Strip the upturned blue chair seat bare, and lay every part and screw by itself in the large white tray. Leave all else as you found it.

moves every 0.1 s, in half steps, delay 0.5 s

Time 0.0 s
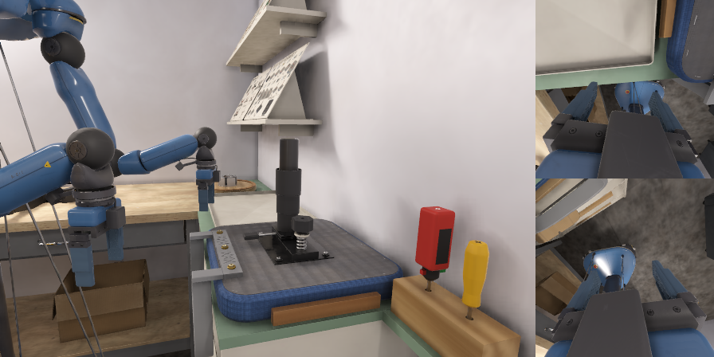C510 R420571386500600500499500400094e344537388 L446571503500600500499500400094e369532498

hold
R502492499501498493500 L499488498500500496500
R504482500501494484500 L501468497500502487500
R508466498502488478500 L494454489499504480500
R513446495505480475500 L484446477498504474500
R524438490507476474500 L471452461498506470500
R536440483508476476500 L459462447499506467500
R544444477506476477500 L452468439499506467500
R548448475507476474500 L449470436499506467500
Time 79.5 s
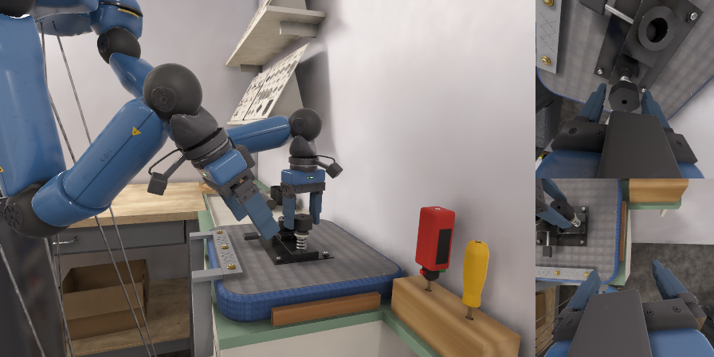C510 R495541369547585525547500412094e405536374 L520559424500600500591500542064e448510457

L498500501500604500500
L498500501500604500500
L500500500500604500500
L500500500500604500500
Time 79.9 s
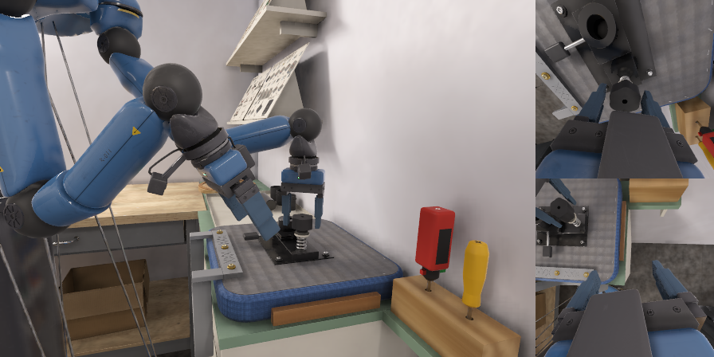C510 R495541369547585525547500412094e405536374 L520559424500600500596500473064e448510457

L500498500500604500500
L500498500500604500500
L500500500502606499500
L498500501502606499500
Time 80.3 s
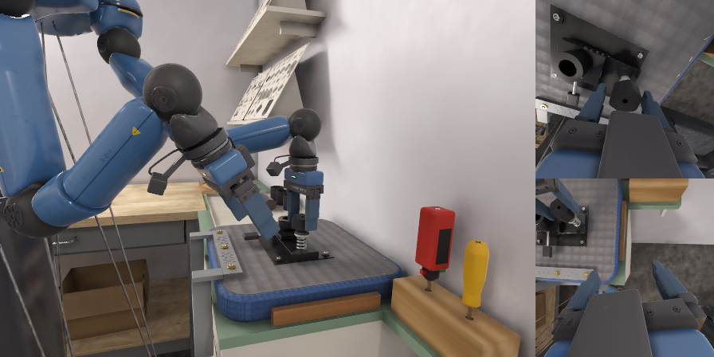C510 R495541369547585525547500412094e405536374 L519559424500600500538500408064e447510457

L498500501500604500500
L500500500500604500500
L500500500500604500500
L500498500500604500500
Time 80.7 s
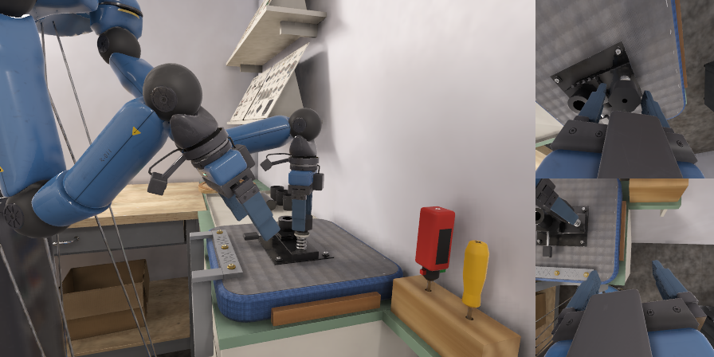C510 R495541369547585525547500412094e405536374 L520559424500600500460500408064e448510457

L500498500502604499500
L500500500502604499500
L500500500500604500500
L500498500500604500500
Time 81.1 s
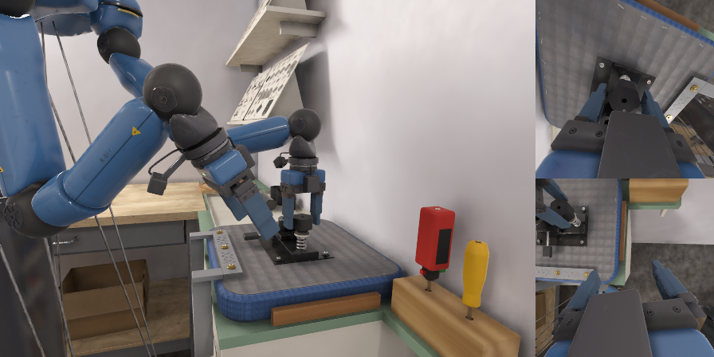C510 R495541369547585525547500412094e405536374 L520559424500600500406500466064e447510457

L498498501500604500500
L498500501500598500500
L500500500500560500500
L500500500502520499500
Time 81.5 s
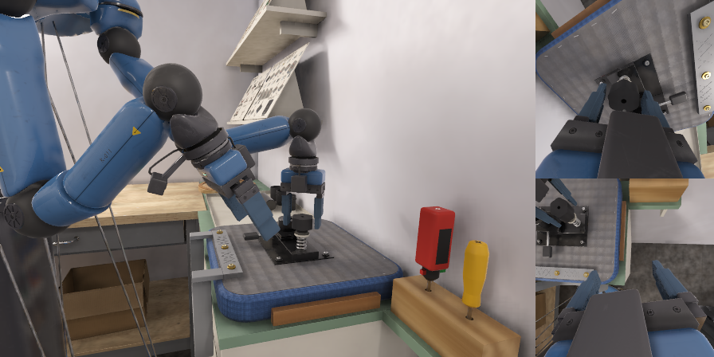C510 R495541369547585525547500412094e405536374 L520559424500600500410500544064e447510457

hold
L499500498500500500460
L500498500500500500460
L500498500500500500460
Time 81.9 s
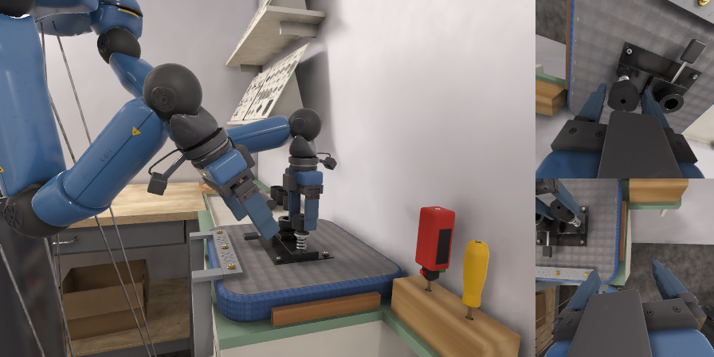C510 R495541369547585525547500412094e405536374 L520559424500600500458500591064e448510457

L498500501500500500460
L498500501500498500490
L498500501500498500490
L498500501500492500490
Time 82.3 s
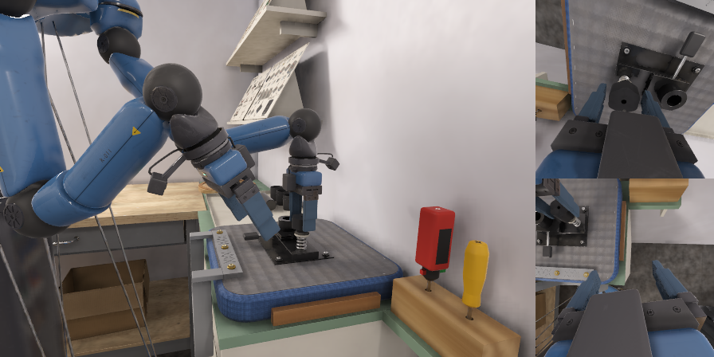C510 R495541369547585525547500412094e405536374 L520559423500600500467500594064e448510457

L498500501500456500500
L498500501500416500500
L499500503500398500500
L499500503500396500500
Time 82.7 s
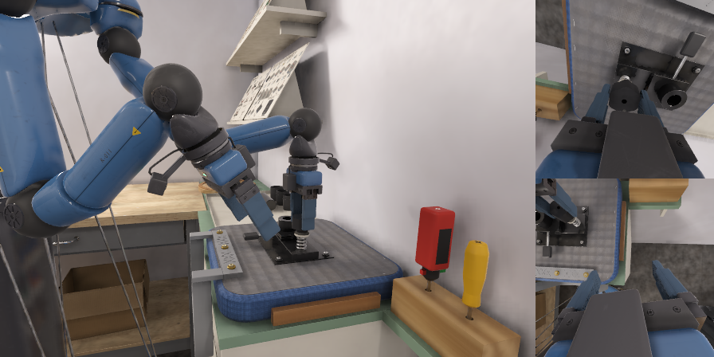C510 R495541369547585525547500412094e405536374 L520559423500600500466500594051e448510457

L499500503500396500500
L499500503500396500500
L498500501499396498500
L498500501499394498500
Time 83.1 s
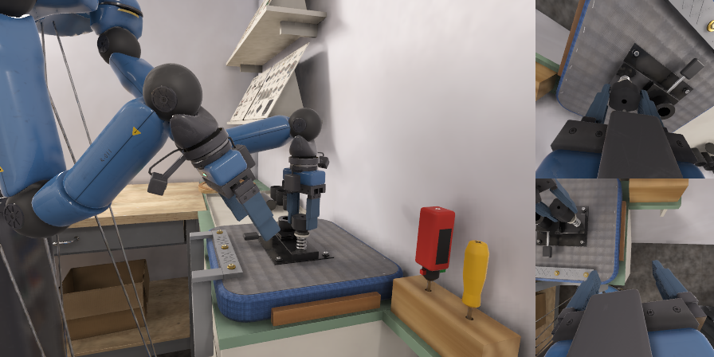C510 R495541369547585525547500412094e405536374 L520559423500600501430500571051e448510457

L498500501499394498500
L499500503499396498500
L497500504499396498500
L496500502499394498500
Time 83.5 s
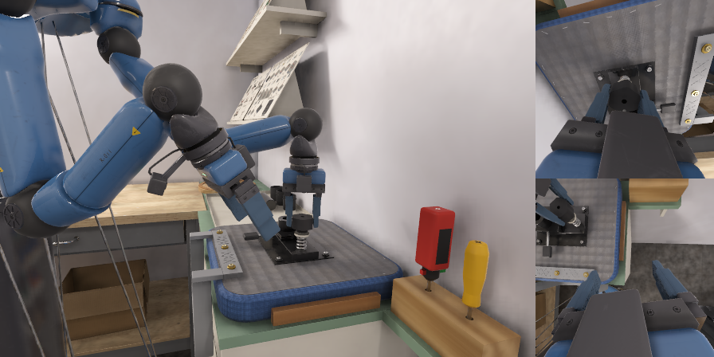C510 R495541369547585525547500412094e405536374 L520559423500600501400500499051e448510457

L496500502499396498500
L496500502500396500500
L496500502500394500500
L496500502500396500500
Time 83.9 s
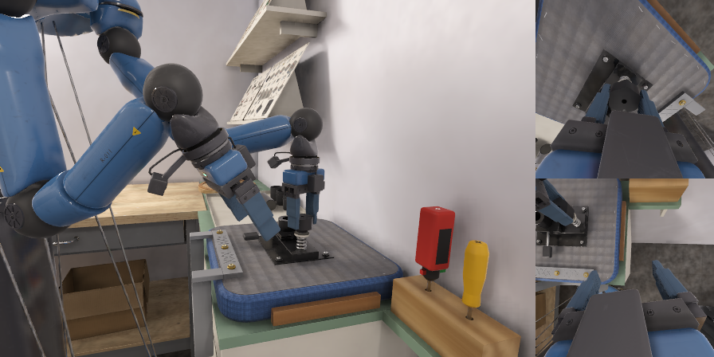C510 R495541369547585525547500412094e405536374 L520559423500600500432500427051e448510457

L496500502500396500500
L496500502500396500500
L498500501500396500500
L498500501500394500500
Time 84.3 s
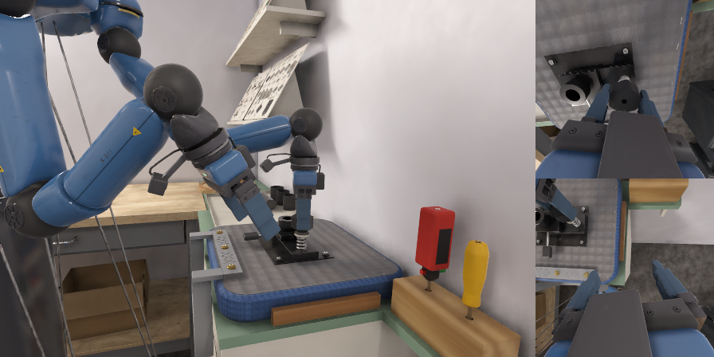C510 R495541369547585525547500412094e405536374 L520559423500600500506500400051e448510457

L498500501500394500500
L498500501500396500500
L498500501500396500500
L498500501500396500500
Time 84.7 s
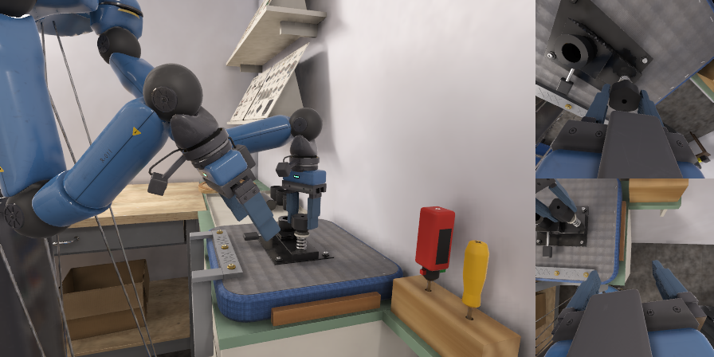C510 R495541369547585525547500412094e405536374 L520559423500600500576500435051e448510457

L498500501500396500500
L498498501500404500500
L498496501500440500500
L498492501
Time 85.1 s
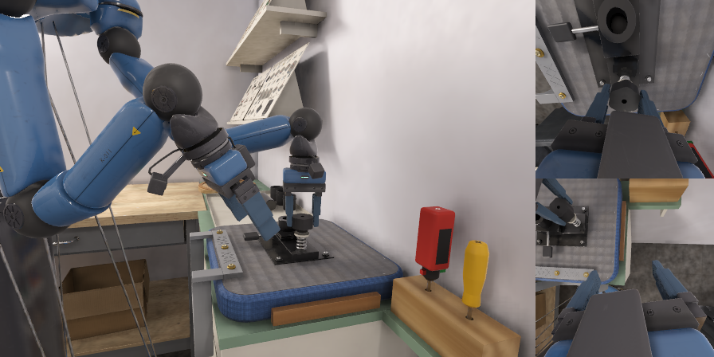C510 R495541369547585525547500412094e405536374 L520559423500600500600500510051e448510457

L498494501500496500500
hold
hold
hold
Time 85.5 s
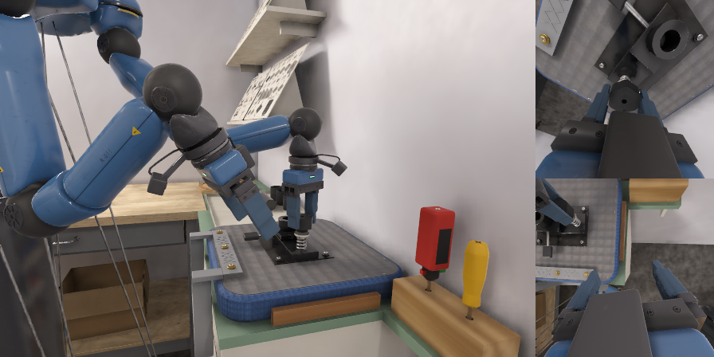C510 R495541369547585525547500412094e405536374 L520559423500600500568500574051e448510457

L502498499
hold
L500486500
L498464501
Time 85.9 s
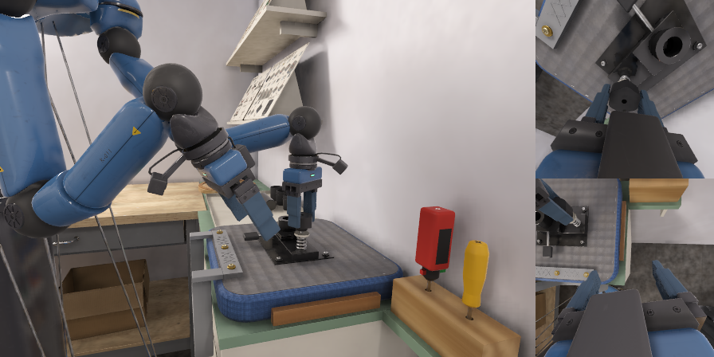C510 R495541369547585525547500412094e405536374 L519558424500600500564500577051e447510457

L496456513501506497500
L489470540500516496500
L482488561499524494500
L481496575497530490500
L480500583498534488500
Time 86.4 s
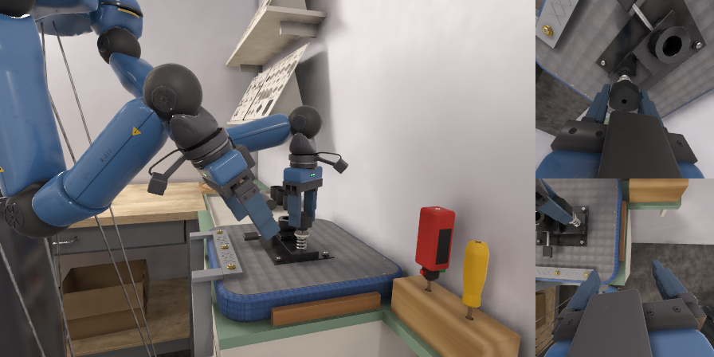C510 R495541369547585525547500412094e405536374 L520557424500600500564500576051e448510457

L478500584500534487500
L477502582502532486500
L477504582505532488500
L476508584509534491500
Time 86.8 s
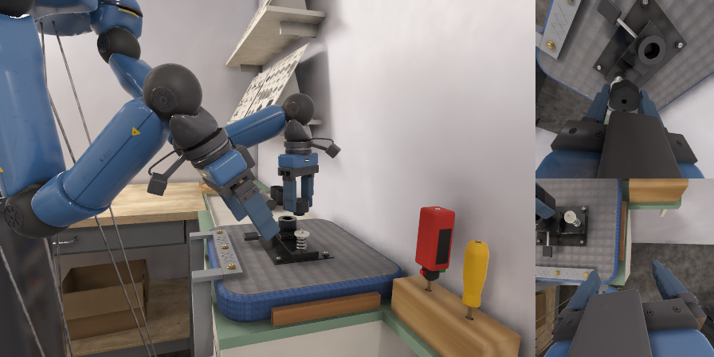C510 R495541369547585525547500412094e405536374 L518550431504600499572498569051e444514462

L471516587509536495500
L468524589509534500500
L465530588509534504500
L462532587511534508500
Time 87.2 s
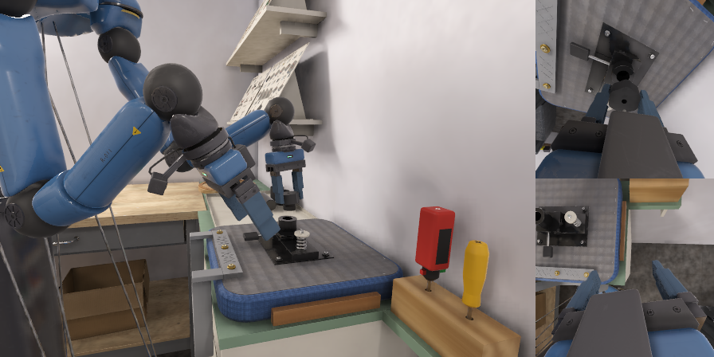C510 R495541369547585525547500412094e405536374 L513551450514599496587490548051e434524472

L461534586511534508500
L465534584508534507500
L466532586506534508500
L468530586506534511500
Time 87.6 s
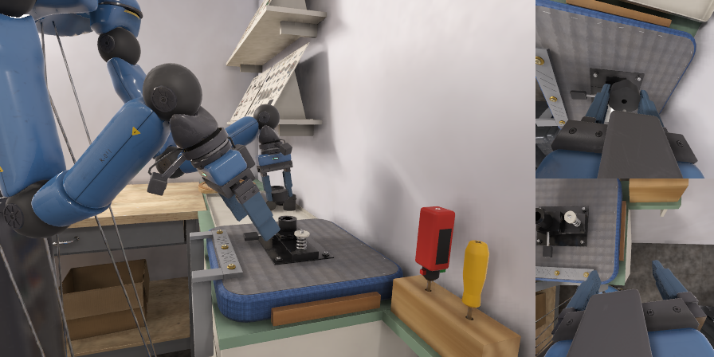C510 R495541369547585525547500412094e405536374 L508553466517598497595484526051e425530480

L472530589504534512500
L475528590502534512500
L478528593501534511500
L482526595501536506500
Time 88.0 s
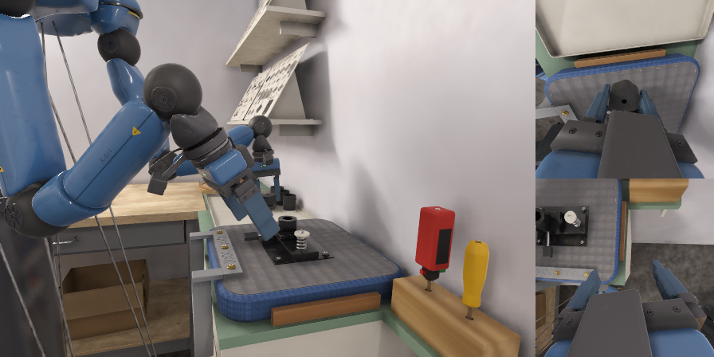C510 R495541369547585525547500412094e405536374 L499562488512599500599488496051e417533486

L486524598501536502500
L488524599503536501500
L489526600503536501500
L491524599502536499500
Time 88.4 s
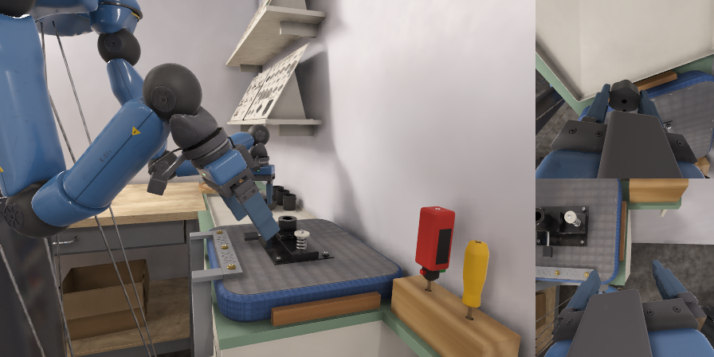C510 R495541369547585525547500412094e405536374 L492569508503600500595497470051e416533491

L491522595502534499500
L492524576502528499500
L495528547500518500500
L498532522500510500500
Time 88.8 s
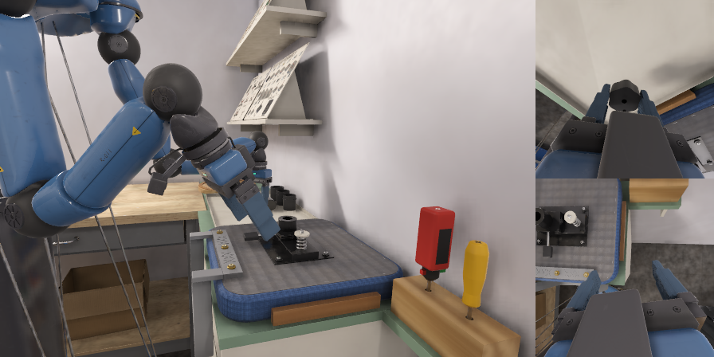C510 R495541369547585525547500412094e405536374 L489574527500600499585499448051e417532498

L499534507
L500528500502500499500
L502512499
L500502500500500500511
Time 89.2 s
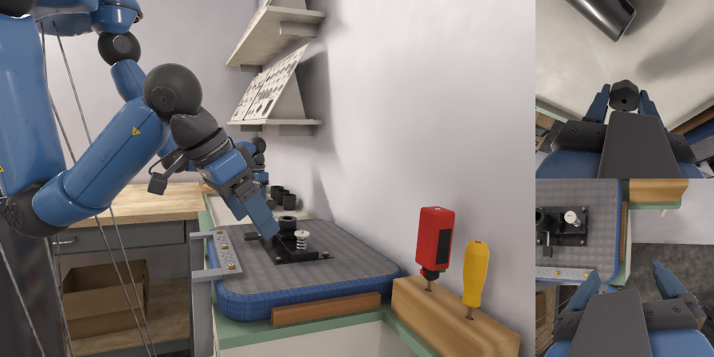C510 R495541369547585525547500412094e405536374 L487581550500600500567500426051e420529506

hold
hold
hold
hold
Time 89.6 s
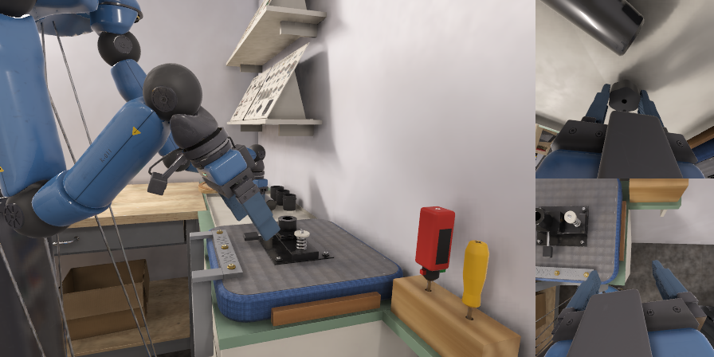C510 R495541369547585525547500412094e405536374 L486588553500600500564500423051e421528507

hold
hold
hold
L500474500
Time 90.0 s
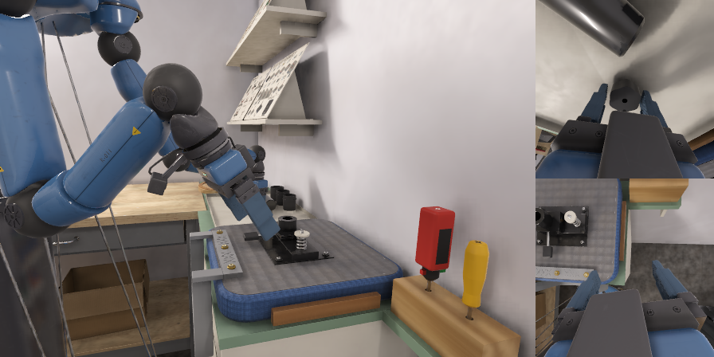C510 R495541369547585525547500412094e405536374 L486588553500600500564500423062e421528507

L500448496500500500490
L502436478
L505438457500504500500
L509456430500506500500
L512478406500508500500
L511490395499510503500
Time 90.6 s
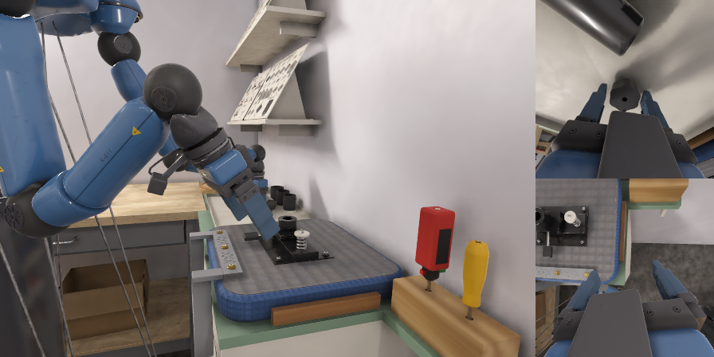C510 R495541369547585525547500412094e405536374 L487586553500600500564500423062e421528507

L511492395498510501500
L512490394500508500500
L513488396500508500500
L518486396498510496500
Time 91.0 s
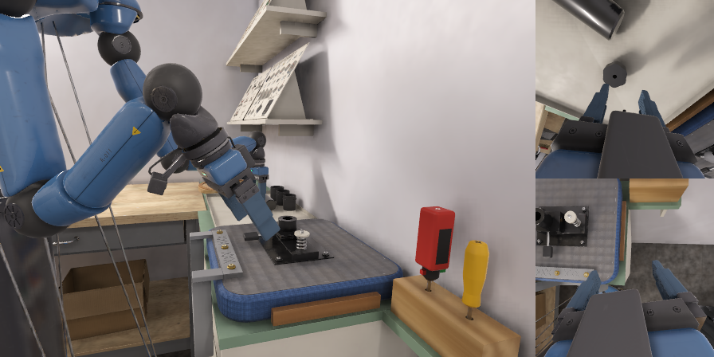C510 R495541369547585524547500412094e405536374 L488573544501600500562500421052e420530503

L522484396499510494500
L526480398500508491500
L530476401498508492500
L535474403499510494500
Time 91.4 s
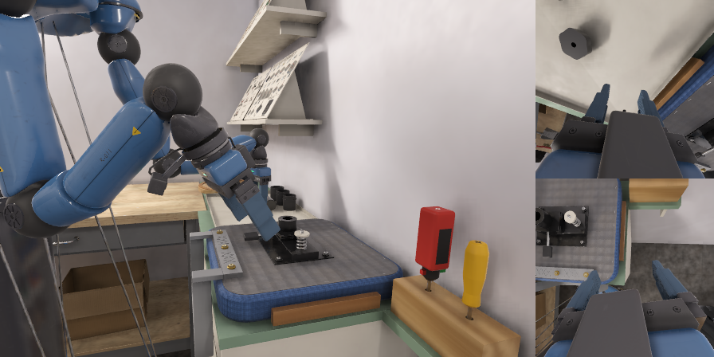C510 R495541369547585525547500412094e405536374 L490571521500600501556501417052e417532495

L539470405499510494500
L539468405497508495500
L539468405495508496500
L539470405496510497500
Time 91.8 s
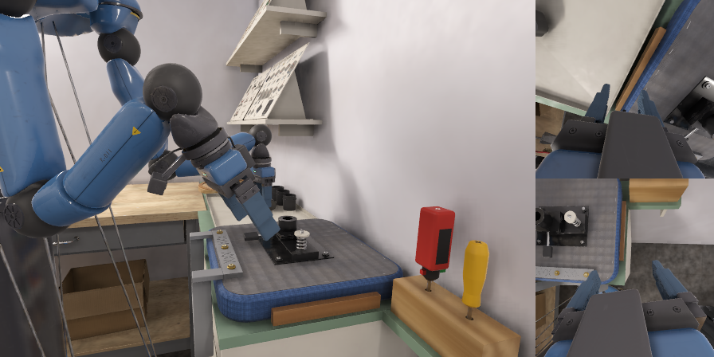C510 R495541369547585524547500412094e405536374 L495567498505600501550499413052e417533488

L538476404497510499500
L534482401499510503500
L530488401500508509500
L527494400502508512500
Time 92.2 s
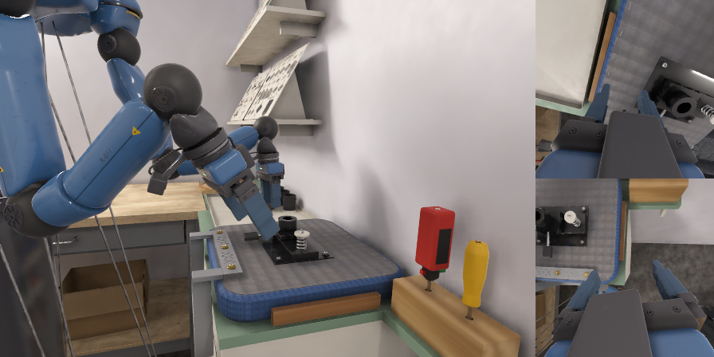C510 R495541369547585524547500412094e405536374 L503561476509600500544496410052e423530482

L527498400504510512500
L526498403502510508500
L524500411499508503500
L516516440499506498500
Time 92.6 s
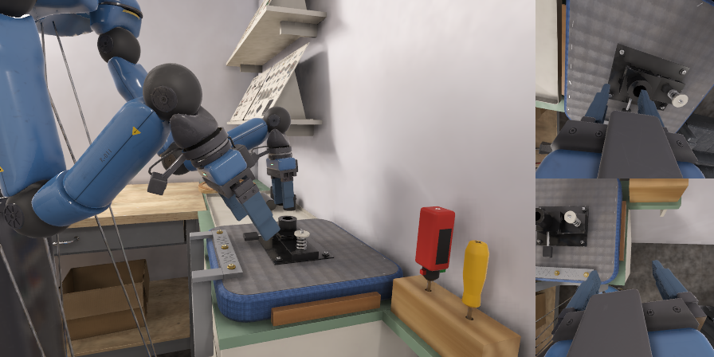C510 R495541369547585524547500412094e405536374 L511556454509600498537495407052e433525474

L508528471499504498500
L503520492
hold
hold
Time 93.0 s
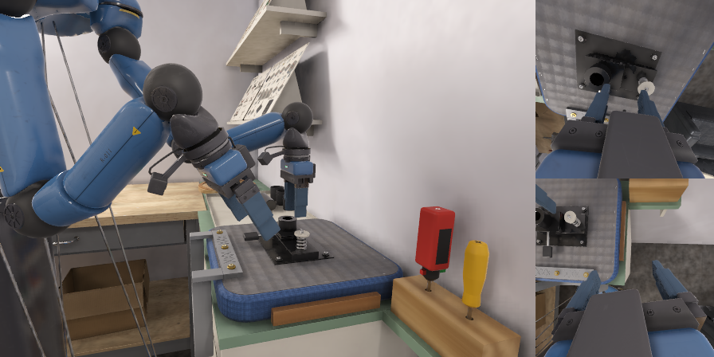C510 R495541369547585524547500412094e405536374 L517555432500600501531501405052e445514462

hold
L500510500
L500522500
L500524500
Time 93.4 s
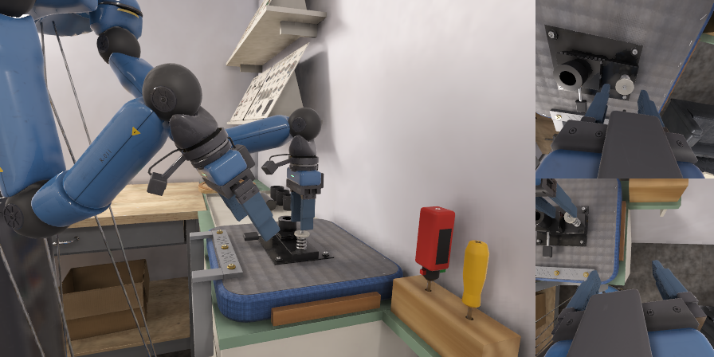C510 R495541369547585525547500412094e405536374 L519559423500600501528501404052e448510457

L500520500
L500512500
L500504500
hold
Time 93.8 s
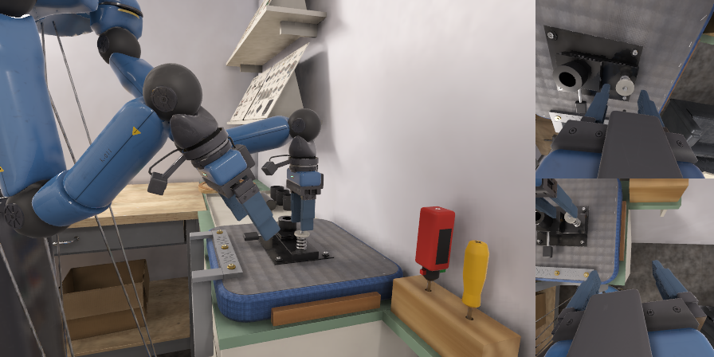C510 R495541369547585525547500412094e405536374 L519560423500600500528500404052e447510457

L498500501500502500460
L498500501500502500460
L500500500500500500460
hold
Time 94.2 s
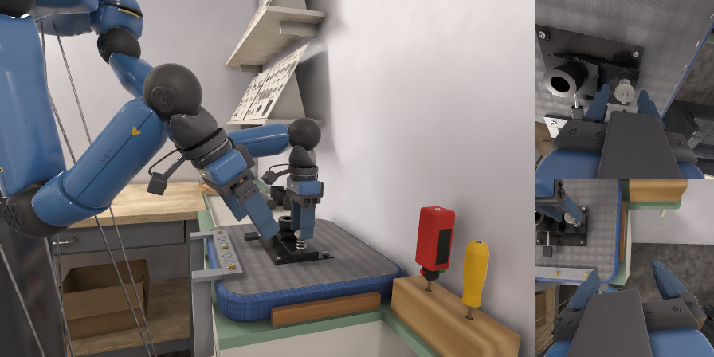C510 R495541369547585525547500412094e405536374 L520565423500600500528500404052e447510457

hold
L500500500500500500462
hold
hold
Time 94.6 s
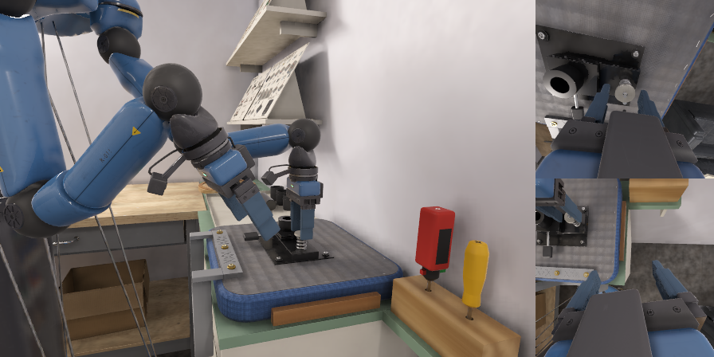C510 R495541369547585525547500412094e405536374 L519565423500600500527500404052e447511457

hold
hold
hold
L498474501
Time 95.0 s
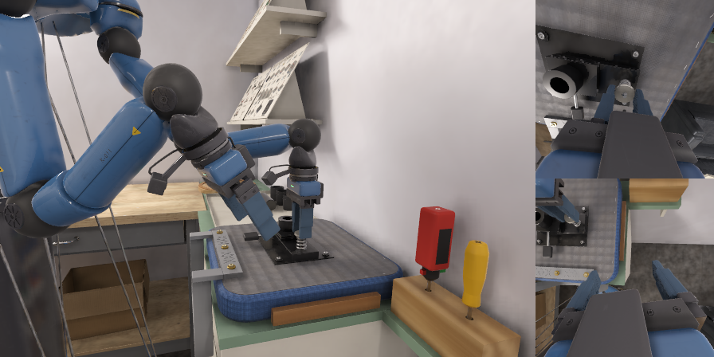C510 R495541369547585525547500412094e405536374 L520565423500600500527500404035e447510457

L497452504
L493452522
L487464545
L480480574498500496500
L475496594496500493500
L471502605497500490500
L471502605499500489500
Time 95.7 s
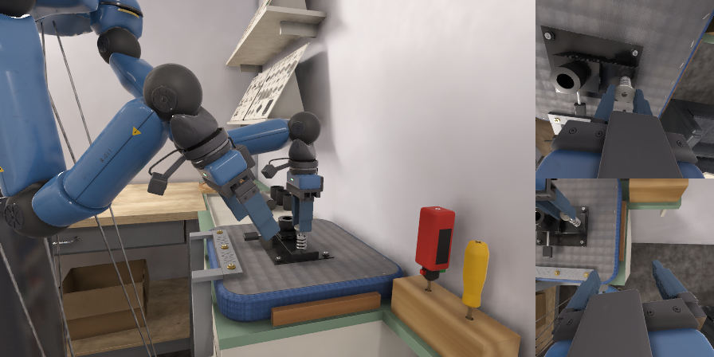C510 R495541369547585525547500412094e405536374 L519561423501600500527500404035e447511457

L469508604500500491500
L468518603503500496500
L469528600
L468536598504500503500
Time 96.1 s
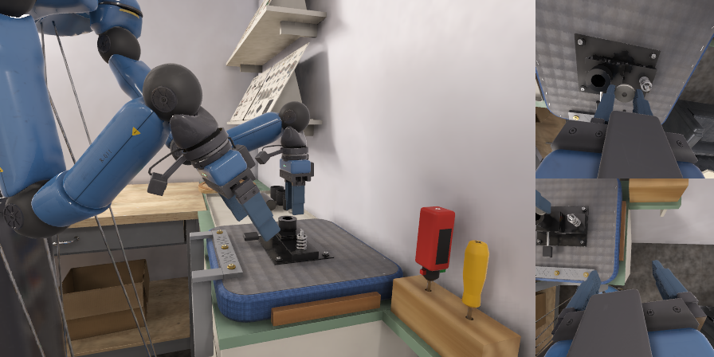C510 R495541369547585525547500412094e405536374 L515555439504600498527497404035e441518466

L465542597505500509500
L462546596504500512500
L464544595501500511500
L469542595501500511500
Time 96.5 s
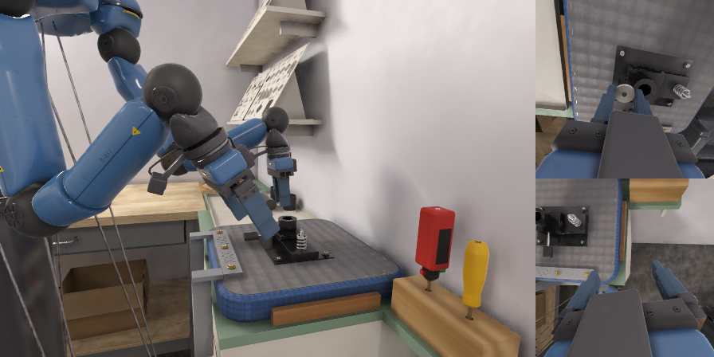C510 R495541369547585525547500412094e405536374 L509557462510599498527495404035e430527477

L474540597
L482538600
L488536603
L493534603
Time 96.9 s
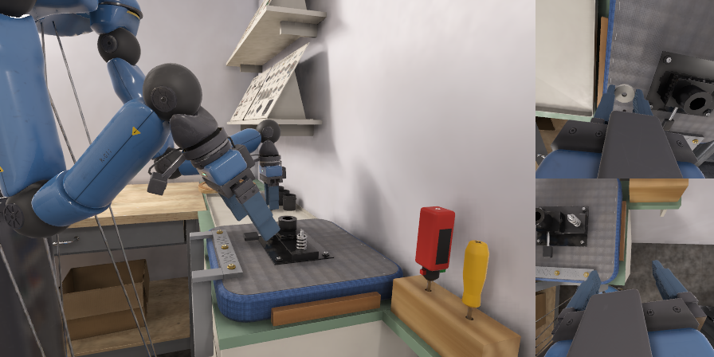C510 R495541369547585525547500412094e405536374 L501566484505600500527498404035e422531485

L495530599
L496530592
L498532566
L501534540
